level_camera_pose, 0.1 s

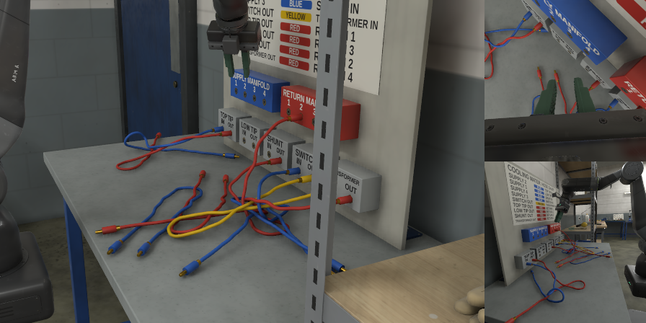R -6 207 1287, 11 88 46, 98 -1 -22, 25. Base. Camera 498, 0 31 95, 100 -1 0
R499552572511588546598499478025 B500500500

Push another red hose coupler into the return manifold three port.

R495567575505588548599500489025
